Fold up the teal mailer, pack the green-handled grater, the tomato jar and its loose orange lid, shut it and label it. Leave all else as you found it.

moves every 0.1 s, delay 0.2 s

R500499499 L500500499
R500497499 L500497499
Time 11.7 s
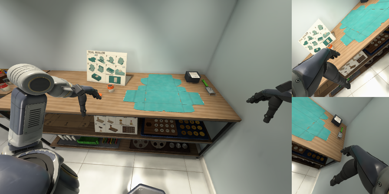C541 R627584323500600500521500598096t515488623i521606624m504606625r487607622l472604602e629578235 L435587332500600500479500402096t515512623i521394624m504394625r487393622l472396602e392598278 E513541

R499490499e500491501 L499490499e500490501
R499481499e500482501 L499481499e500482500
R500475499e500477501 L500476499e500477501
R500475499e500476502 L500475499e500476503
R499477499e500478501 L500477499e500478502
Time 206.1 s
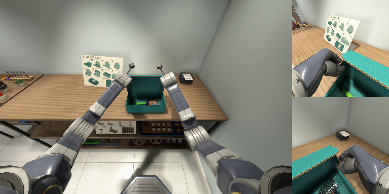C544 R533614391471583548583497555000t521542623i520559626m504551623r488549621l473551609e559616293 L467614392527583549586503448000t519457623i521441626m504448623r488438621l472448609e429606297 E500545

R492525477513497501500t492515493m500498498 L506522477514502499500
R493529480513496501500 L506525480513502499500t496484493r500502500
R494531483513496501500 L505528483512503500500e495526462
R495532486513497500500t492515494 L504529484513503500500e497524461
R496529487512497500500 L504526485513502500500
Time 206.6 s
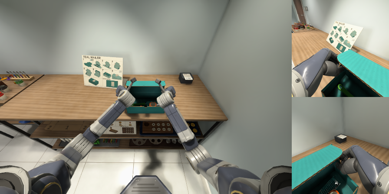C544 R533621382472569567584484552000t520542623i521559626m505550623r488549621l473551609e561630275 L467620382525569568586516452000t519458624i521441626m504448622r488440621l472448609e427620283 E500545

R501521490507497501500 L501517489508502500500t496483493i499518493m500501500r500502500
R506512495 L497508494
R505506498t493515493i498480492 L498503498i499521491
hold
L500501498499501500500t496482492r500502500
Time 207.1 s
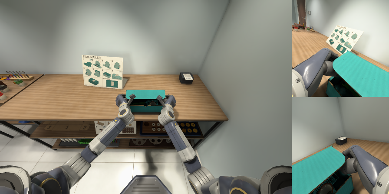C544 R535631376470556577583476550000t518541624i522558626m505551622r488549621l473551609e561636256 L466630376526556579586525455000t517458624i521441626m504448623r488442621l472448609e427629266 E500545

Li497516494
R501499499500500500500
Lt494482492i497518493r500502499
Rt494517493i501482493m500499500 Li499520492
hold
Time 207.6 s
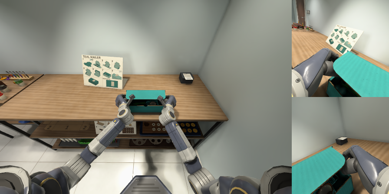C545 R535631376470556577583476550000t517540624i519556626m505550622r488549621l473551609e561636256 L466630376526557578585524454000t518459624i521442626m504449623r488445621l472448609e427629266 E500545

Rt496515494i500484494 Lt494484493i498516494
R499502498t496507498i498493498 Lt492485494i495514495m500499501r500499501
R499504498499498500500t499500500i497501500m500501500 Lt491487495i496512496m500498501
R500504498t499498500i499502500m500503500r500502500l500502500 Lt493489496
Rt499497499i499503499m500504500r500504500l500504500 Lt495490496r500501500
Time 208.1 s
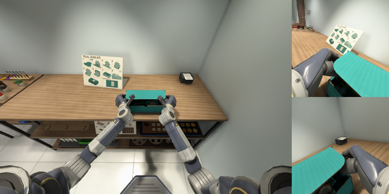C545 R536631376470556578584476549000t518539624i521556626m505550622r488549621l473551609e560636255 L466630376526557578586524454000t518459624i522442626m504449623r488446620l472448609e427629265 E500545

R500502499t498496499i499503499m500505500r500505500l500505500 Lt495490496i499512495m500499500r500501500
Rt498489500i500512500m500512502r500515501l500512500
Rt498491501i501509500m500512503 Lt495491496
Rt499493501i502506500m500510503r499512501 Li499511496
Ri501500499m500505501l500508500
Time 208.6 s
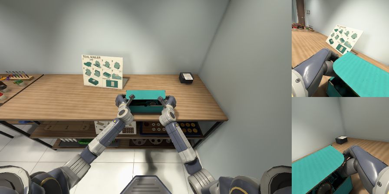C545 R535633375469557576583476551016t516531624i519565626m505559623r488559621l473560609e560636255 L466630376526557578585524454000t517460624i522442626m504447623r488446621l472448609e426629265 E500545

Lt495491497
Rm500502500
hold
hold
hold
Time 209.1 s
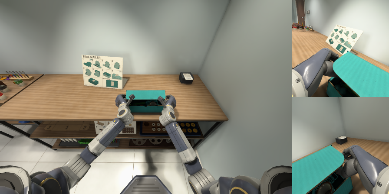C545 R535633375469557576583476551026t515526624i520567625m504567625r487568622l473570609e560636255 L466630376526557578585524454001t517460624i521442626m504447623r488446621l472448609e426629265 E500545

R500500499
hold
R500500498
hold
R499500498
R499500498
R500500489
R502500477
R504501471
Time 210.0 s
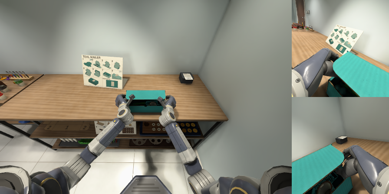C545 R535633375469557576583476551026t515526624i520567625m504567625r487568622l473570609e560636254 L466630376526557578585524454001t517460624i521442626m504447623r488446621l472448609e426629265 E500545

R505500472
R513499479
R522498487
R527497491
R528496493500500499500t500497500i501503500m500502500r500503500l500502500
